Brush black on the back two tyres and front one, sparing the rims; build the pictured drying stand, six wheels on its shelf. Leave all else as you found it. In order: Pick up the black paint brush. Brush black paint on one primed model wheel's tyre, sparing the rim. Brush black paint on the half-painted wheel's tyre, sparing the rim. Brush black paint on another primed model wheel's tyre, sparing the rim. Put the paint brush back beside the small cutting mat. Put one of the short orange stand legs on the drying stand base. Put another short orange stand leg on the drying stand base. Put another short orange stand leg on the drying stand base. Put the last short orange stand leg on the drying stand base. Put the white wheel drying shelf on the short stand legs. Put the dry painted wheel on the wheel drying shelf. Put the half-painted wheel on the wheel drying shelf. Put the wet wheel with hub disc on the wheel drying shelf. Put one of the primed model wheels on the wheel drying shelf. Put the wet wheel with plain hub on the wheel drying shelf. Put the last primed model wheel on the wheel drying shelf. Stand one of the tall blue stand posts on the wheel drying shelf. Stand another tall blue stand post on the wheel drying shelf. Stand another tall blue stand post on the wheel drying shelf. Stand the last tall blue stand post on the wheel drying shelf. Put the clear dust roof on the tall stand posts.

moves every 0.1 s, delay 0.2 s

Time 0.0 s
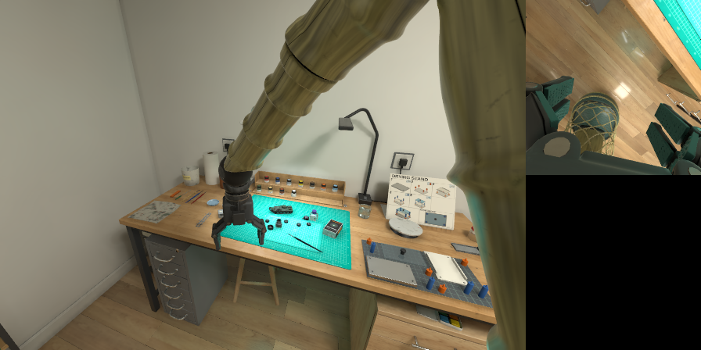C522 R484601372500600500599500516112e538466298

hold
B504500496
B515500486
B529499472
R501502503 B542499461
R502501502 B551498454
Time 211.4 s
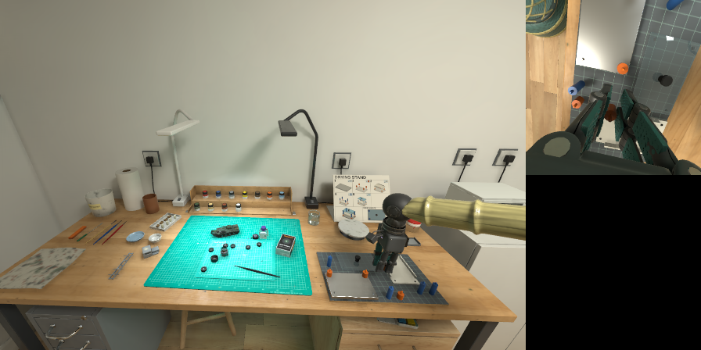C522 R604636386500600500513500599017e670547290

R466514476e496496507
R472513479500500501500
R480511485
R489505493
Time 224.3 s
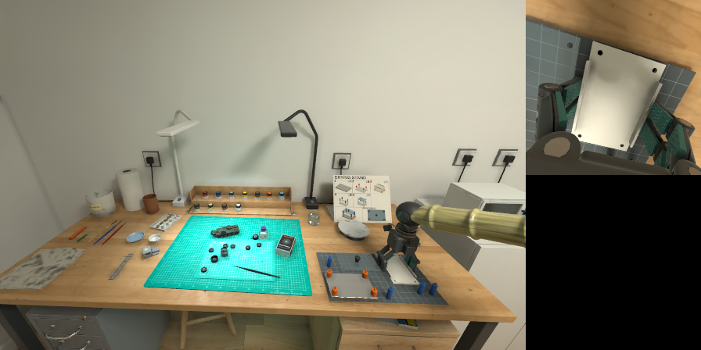C522 R629652401500600500600500495092e670554296

R495474498500496500490
R483473495500485501500
R470480493500474501500
R465488492500470500500
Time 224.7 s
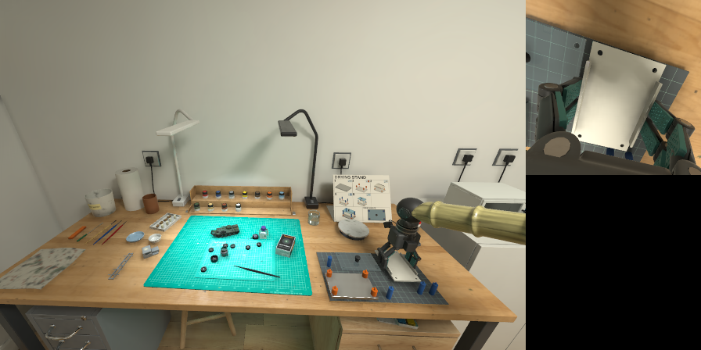C522 R628647400500600500600500498092e671554294

R464492491500469500500e495493507
R464494490500468500500e495495508
R464494491500468501500e494495509
R465495491499469501500e493493510
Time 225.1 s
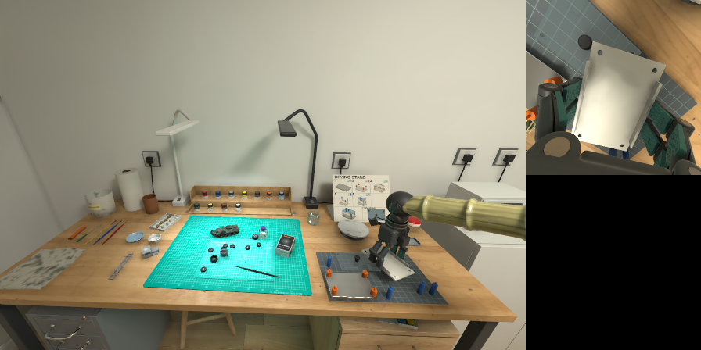C522 R614641397500600501591499540092e669550295

R466495491499469501500
R465494491500469501500
R464493491500469501500
R465494491500469501500e490492512
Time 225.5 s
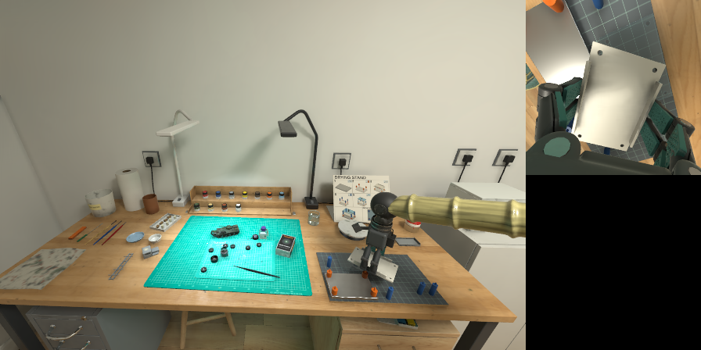C522 R599639393500600500561500579092e666547300

R467496491500470500500e490493512
R475501493500477500500e492496511
R483505495499486501500
R492505498499493501500
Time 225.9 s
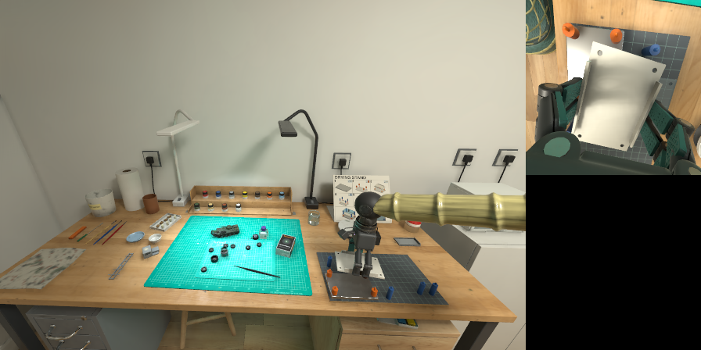C522 R585637389500600501523499597092e661542305

hold
hold
hold
R497499493501501499500
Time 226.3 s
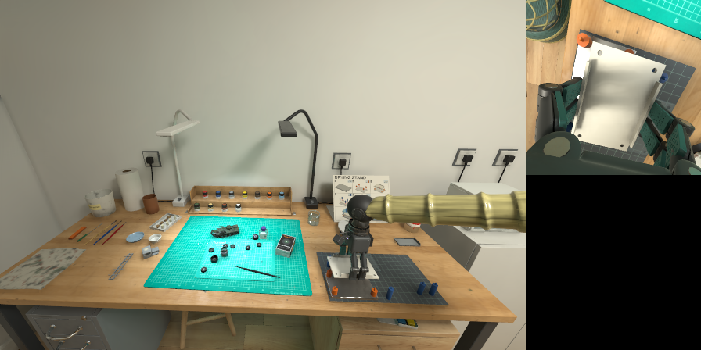C522 R579639388500600500503500600092e659542308

R495500487
R494500484500500499500
R494501483
R496503488
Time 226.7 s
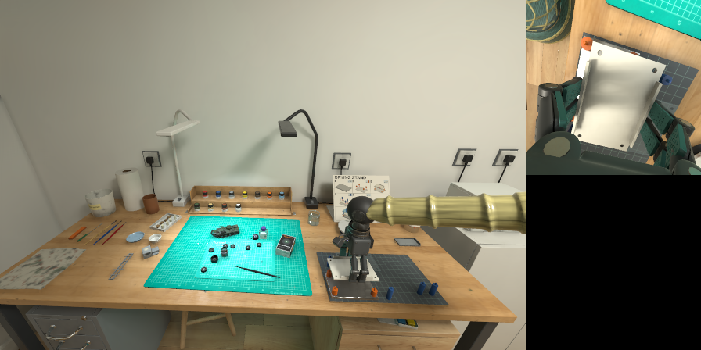C522 R578639385501600501504499600092e660542307

R498504493
R499504498
R499504499
R499504500
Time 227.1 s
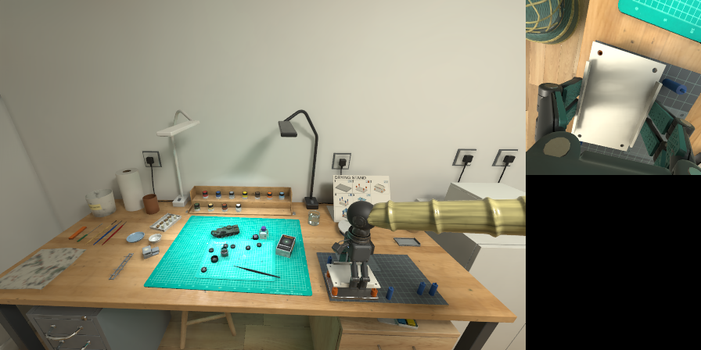C522 R576640380501600501504499600092e661542306

R499504500
R500507500
R500509499e500505502
Re501505501
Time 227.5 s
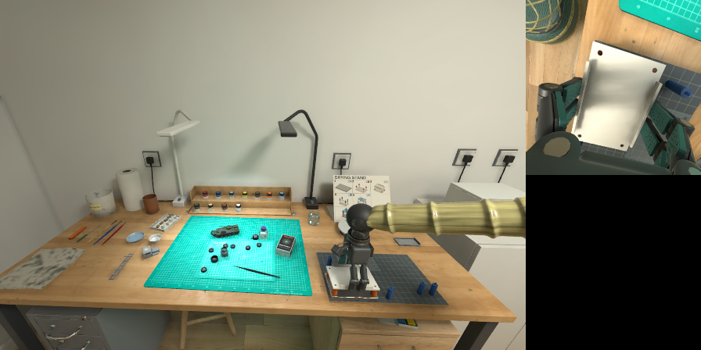C522 R576642380501600500504500600092e661542307

R500502499
hold
hold
hold
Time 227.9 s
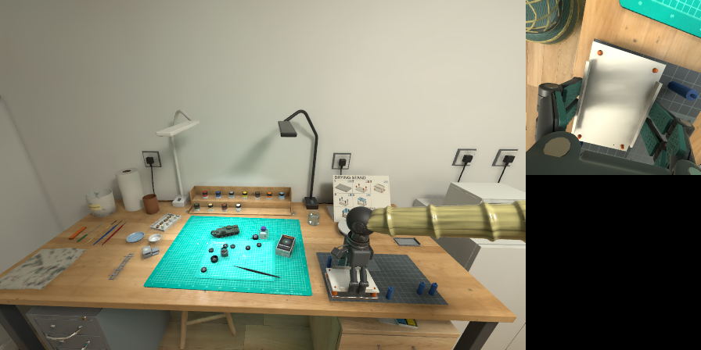C522 R576644380501600501504499600092e661544307

R499501500499500499513
hold
hold
R500500499
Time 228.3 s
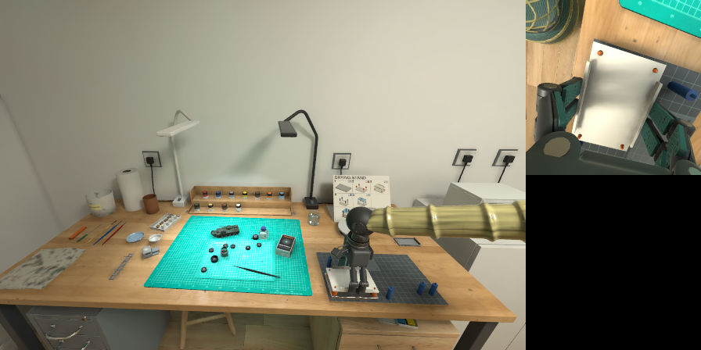C522 R576645380501600501504499600099e661544307

R500498499
R500492500
R499486500
R499484500
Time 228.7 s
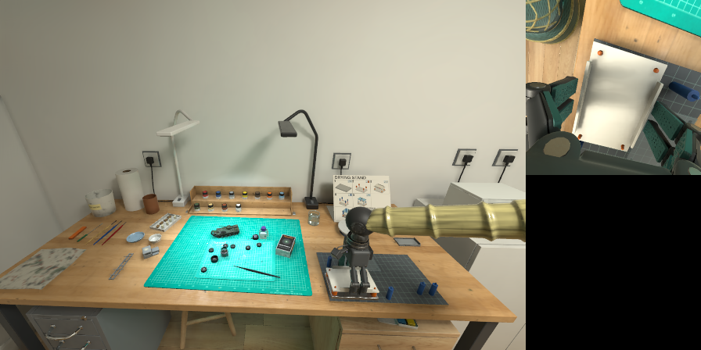C522 R576644380502600500504500600105e661543307

R499485500
R500491500
hold
hold
